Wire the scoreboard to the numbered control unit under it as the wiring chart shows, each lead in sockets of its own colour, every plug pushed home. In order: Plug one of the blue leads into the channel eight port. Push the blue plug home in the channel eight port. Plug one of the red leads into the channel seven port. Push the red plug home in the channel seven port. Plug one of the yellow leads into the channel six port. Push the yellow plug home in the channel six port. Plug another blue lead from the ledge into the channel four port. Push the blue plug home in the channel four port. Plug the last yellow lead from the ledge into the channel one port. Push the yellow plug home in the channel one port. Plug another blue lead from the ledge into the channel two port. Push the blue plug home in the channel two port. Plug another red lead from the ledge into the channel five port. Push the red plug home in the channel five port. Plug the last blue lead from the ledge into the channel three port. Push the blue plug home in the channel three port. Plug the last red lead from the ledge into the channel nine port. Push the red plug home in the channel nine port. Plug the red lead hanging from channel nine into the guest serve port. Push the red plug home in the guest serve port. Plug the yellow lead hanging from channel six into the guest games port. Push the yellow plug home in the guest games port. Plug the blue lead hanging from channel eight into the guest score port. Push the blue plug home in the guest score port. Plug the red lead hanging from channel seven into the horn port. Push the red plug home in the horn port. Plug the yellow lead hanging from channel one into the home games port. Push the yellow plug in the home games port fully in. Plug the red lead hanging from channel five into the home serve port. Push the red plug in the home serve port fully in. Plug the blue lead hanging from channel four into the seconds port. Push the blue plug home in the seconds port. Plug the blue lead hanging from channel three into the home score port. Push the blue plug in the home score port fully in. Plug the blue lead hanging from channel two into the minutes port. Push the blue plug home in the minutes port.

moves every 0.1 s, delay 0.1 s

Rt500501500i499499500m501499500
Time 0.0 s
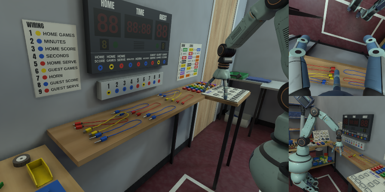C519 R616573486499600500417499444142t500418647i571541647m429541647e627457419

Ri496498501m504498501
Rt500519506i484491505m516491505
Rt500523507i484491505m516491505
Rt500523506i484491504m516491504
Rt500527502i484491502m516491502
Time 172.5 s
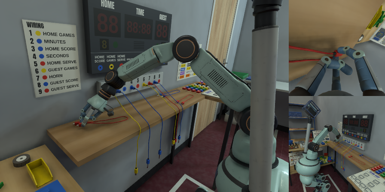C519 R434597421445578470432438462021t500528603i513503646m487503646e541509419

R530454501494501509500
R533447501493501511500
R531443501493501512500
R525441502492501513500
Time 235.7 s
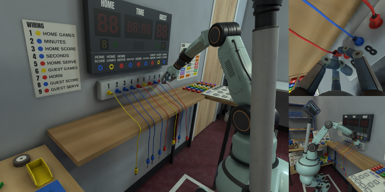C519 R540574543455582535436443550020t500528601i513503646m487502644e587492441

hold
hold
R495499505501497502500
R491497509502495503500
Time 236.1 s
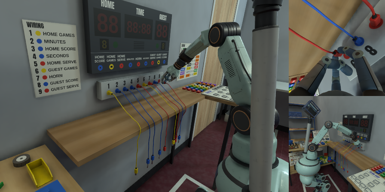C519 R540574543455582535436443550020t500528601i513503646m487502644e587492441

R493498508502497502500
R496499504
R496500502
R496500503
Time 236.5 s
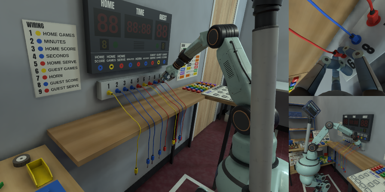C519 R538573546451580535435440546020t500528601i513503646m487502644e586494444

R497500503
R497500503
hold
hold
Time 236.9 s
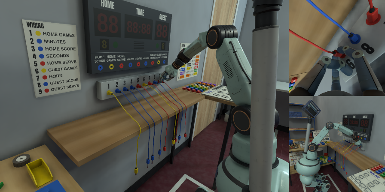C519 R536573547451580535435440546020t500528601i514502646m488501644e586495445

hold
hold
hold
hold
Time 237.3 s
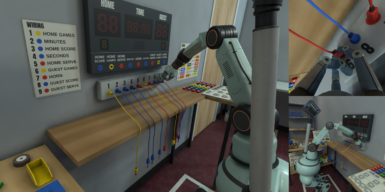C519 R536573547451580535435440546020t500528601i514501646m488501644e586495445

hold
hold
hold
hold
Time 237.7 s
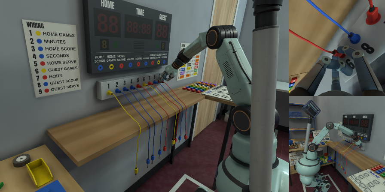C519 R536573547451580535435440546020t500528601i514501646m488501644e586495445

hold
hold
hold
hold
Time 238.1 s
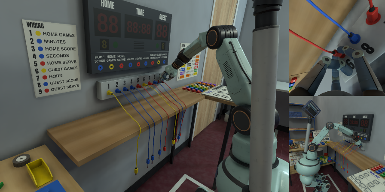C519 R536573547451580535435440546020t500528601i514501646m488501644e586495445

R496499503
R494498505
hold
R497500502
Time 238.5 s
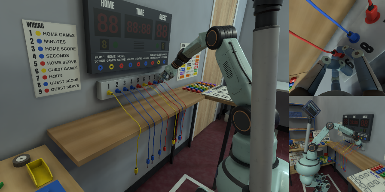C519 R535573548451580535435440546020t500528601i514499645m488499643e585496446

hold
hold
hold
hold
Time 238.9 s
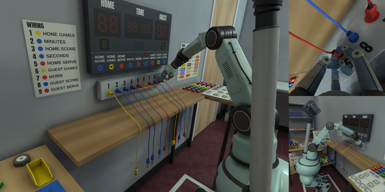C519 R535572548451580535435440546020t500528601i514499645m488499643e585496446

hold
hold
Rt500500498i503503499m497503499
Rt500500499i506504499m494504499
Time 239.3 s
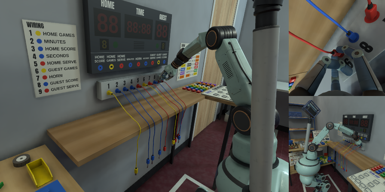C519 R535572548451580535435440546020t500528601i514499645m488499643e585496446

Ri506504499m494504499
Rt500500501i506504499m494504499
Rt500500502i508508502m492508502
Rt500500502i505509502m493509504
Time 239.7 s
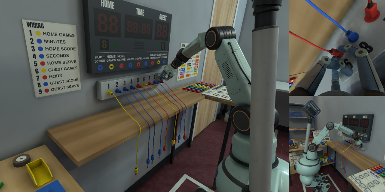C519 R535573549451580535435440546028t500528600i520502644m482502641e585496446

Ri502508502m496508504
Rm499508504
Rm500511503
Ri500501501m500514503
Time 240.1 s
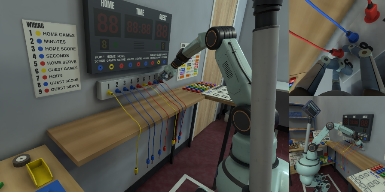C519 R535573548451580535435440546037t500528602i523512646m477509645e585496446

Rm498515503
Rm496517503
Rm494518503
Rm492519502
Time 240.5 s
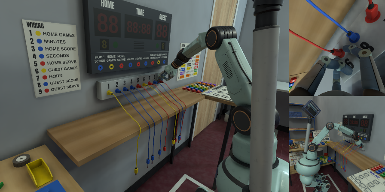C519 R535573548451580535435440547037t500528602i524513647m478511646e585496446

Rm493518502
hold
Rm493518502
Rm492518502
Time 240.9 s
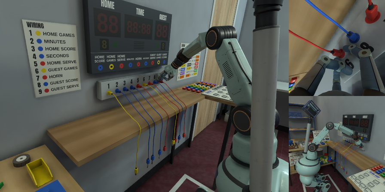C519 R535573548451580535435440547038t500528602i524513647m477512646e585496446

hold
hold
Rm492518503
hold
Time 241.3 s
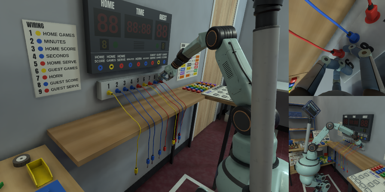C519 R535573548451580535435440547038t500528602i524513647m477512646e585496446

hold
R498499501500500499500
R501500499499501498500
R504501496497503496500
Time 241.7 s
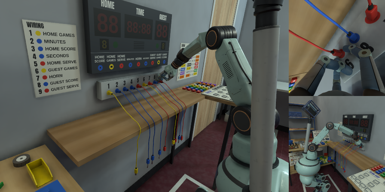C519 R535573548452580535435440548038t500528602i524513647m477513646e585496445

R508502493496506493500m493513502
R509502492496506493500m494504501
R507501493496505495500m500491499
R505501496497503497500m505488498
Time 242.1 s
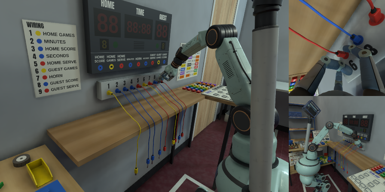C519 R538574545460585534435448555047t500528602i524513647m470527648e585494443

Rm506490498
Rm505495499
hold
Rm502499500
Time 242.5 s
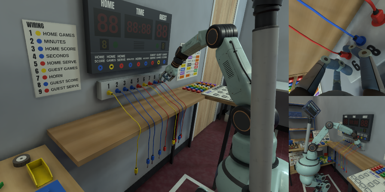C519 R540574544463587533435451558040t500528602i524513647m475514647e585494443

hold
hold
hold
Ri493497501m506496501
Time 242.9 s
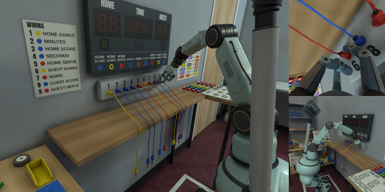C519 R540574544463587533435451558039t500528602i524513647m477513646e585494443

hold
Ri493497501m506496501
Ri492496500m507496500
Ri492495499m508496499
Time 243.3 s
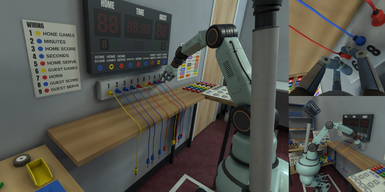C519 R540574544463587533435451558030t500528602i518510648m482510648e585494443

Ri491495498m509495498
Ri491495497m509495498
Ri489495496m510495497
Ri489495495m510495496
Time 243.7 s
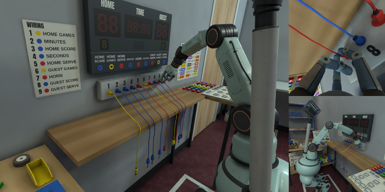C519 R540574544463587533435451558018t500528602i510505647m490505647e585494443

Ri488495495m512495495
Rt500500499i486496493m514496493
Rt500499497i484496491m516496491
Ri484497491m517497491
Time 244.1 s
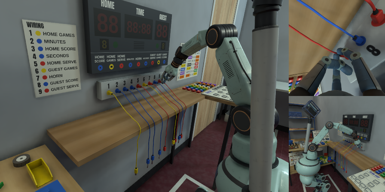C519 R540574544463587533435451558015t500528602i508503647m491503648e585494443

R497500502i483498491m517498491
R494499505
R492498507
R491497508
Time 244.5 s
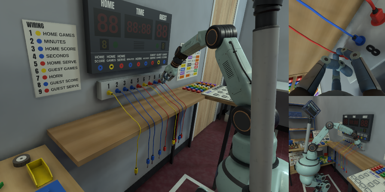C519 R539574544464587532435451558013t500527599i508500646m491501646e584495444

R489497510t500501502i495508499m506508499
R488498510t500501503i495511500
R491500508t500501502i496512501m505511500
Rt500500498i497512502m503512502
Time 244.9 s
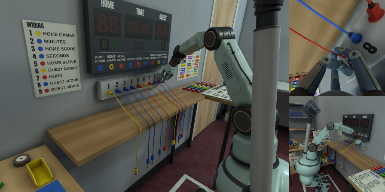C519 R537573546464588532435452558016t500528601i509494644m492494644e583497446

Ri498512504m501513504
Rm499514505
hold
hold
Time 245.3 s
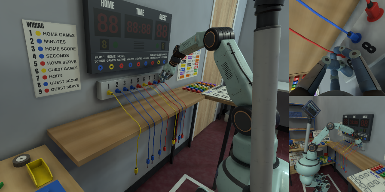C519 R536573547464588532435452558018t500528599i509493644m492493643e583497446

hold
hold
Rt500500502i501505501m497505502
Rt500500503i506504500m493504500
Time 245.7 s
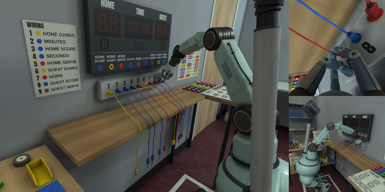C519 R536573547464588532435452558018t500528599i509493644m491493643e583497446

Rt500500502
Rt500500498i504508500m496507500
Ri502511500m497511500
Ri501514501m494509501
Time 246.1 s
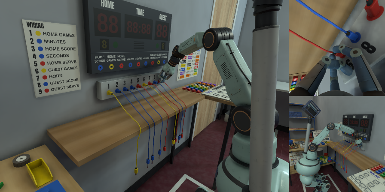C519 R535573548464588532435452558023t500528601i512490640m486495642e583498447

Ri504515504m489506503
Ri508517507m487504504
Rt500500501i511514506m491501503
Rt500500502i514508505m496502502
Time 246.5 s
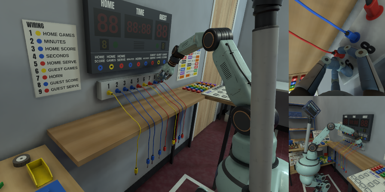C519 R535573548463587532435451558030t500528599i516504642m477504644e582498447

Rt500500502i507503502m501505501
Rt500500502i500500501m503507500
Ri497500500
Rt500500501i497500500m501503500
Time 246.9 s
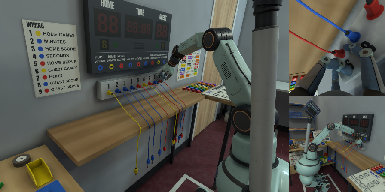C519 R535573548463587532435451558040t500528601i527512647m475508646e583498447

hold
hold
hold
Rm501502501
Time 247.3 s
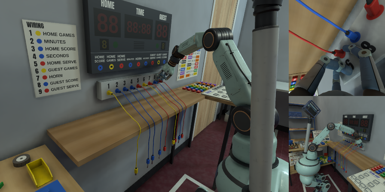C519 R535573548463587532435451558038t500528602i524512647m476511646e583498447

hold
R501498499m501503501
R502494498m501503501
R508493494498502500500
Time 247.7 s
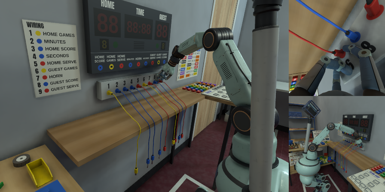C519 R535573548463587532435451558038t500528602i524512647m477512647e583497447

R516493487495505501500m500500499
R527496479490509502500i499501500m500499499
R536501472486512503500
R543507468483515504500
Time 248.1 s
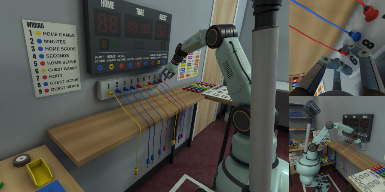C519 R542570542464589529440455566038t500528602i524512647m477514647e585494443

R547511465481518504500
R548514465479520505500
R547516467477521505500
R544517471476522505500
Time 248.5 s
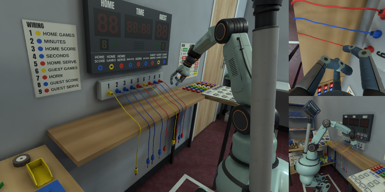C519 R561574527463592514464471589038t500528602i523513647m477513647e592488436

R540518474476523505500
R536520478476523505500
R532522482476523505500
R528525486476524506500
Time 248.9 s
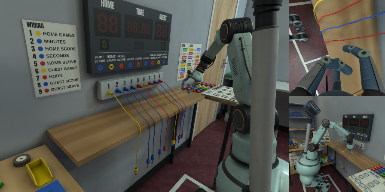C519 R578582515456590496497502600038t500528602i523513647m477513647e597489439

R524528489476524506500
R521532492477524506500
R518535495477523506500
R515540497477523506500
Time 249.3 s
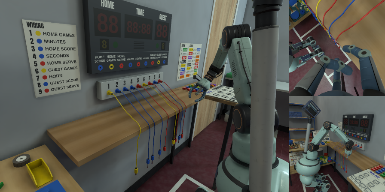C519 R588593509444581484529537588038t500528602i523513647m477513647e604495449

R513545499478523506500
R512551500478523506500
R510555501478522507500
R508558502480521507500
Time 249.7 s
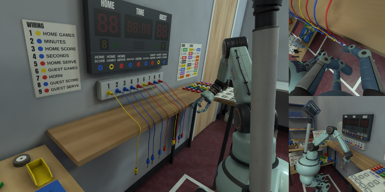C519 R594612508430568481550567556038t500528602i523513647m477513647e613508464

R506559502482520506500
R502559501484518505500i500501500
R496555500488513504500
R490549499492509503500
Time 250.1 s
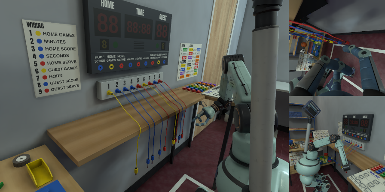C519 R596637509418555485553583518038t500528602i523513647m477513647e623530477

R488538499497505501500
R488527498499502500500
R490518498
R495509500
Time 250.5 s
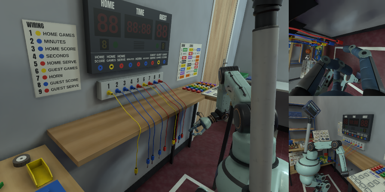C519 R591654509415551488551586507038t500528602i523514647m477513647e623545482

hold
hold
hold
hold
R496502501500496500500
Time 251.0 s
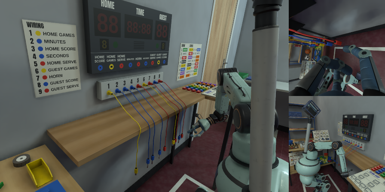C519 R590657509415552488551586507038t500528602i523514647m477513647e622547483

R492504502500491501500
R486508504499485501500
R483510505499481500500
R481509504500482500500
